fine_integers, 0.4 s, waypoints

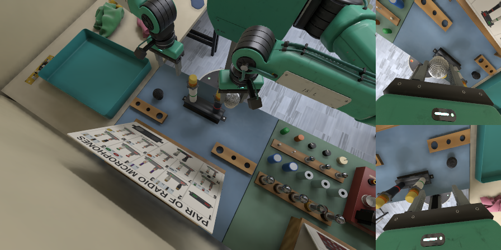R 437 -145 231, 1 0 -100, -1 -100 0, 70. L 448 114 253, 1 0 -100, 52 -85 0, 50. Base. Camera 735 149 745, -26 -21 -94, -54 84 -4
43661,-14465,23056,31386,-119,135,6996,44837,11370,25327,-30239,-8459,-108,5026,0,0,0

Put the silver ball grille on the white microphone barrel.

46524,-28066,17026,31356,-123,164,6996,42635,-3637,27052,-28490,-13227,-149,4046,22,-3,2
